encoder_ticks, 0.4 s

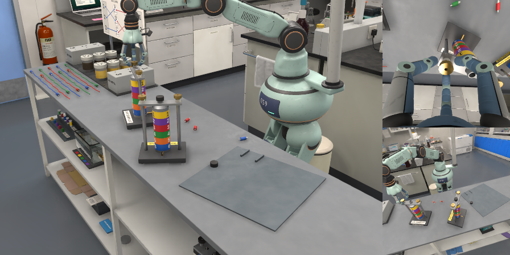R joints 26 55 37 2 83 -98, 611 -295 257, 0 0 -100, 31 95 0, 38, tips 0 -27 147, 23 13 147, -23 14 147. Torso joints 306. Base. Camera 1161 1389 783, -40 -81 -44, -89 45 -2
2343,2670,2467,2076,2995,932,38,0,-27,147,23,13,147,-23,14,147,306,0,0,2048

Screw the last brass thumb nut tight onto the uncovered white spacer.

2342,2675,2459,2073,2999,347,30,0,-21,147,19,10,147,-19,12,147,306,0,0,2048
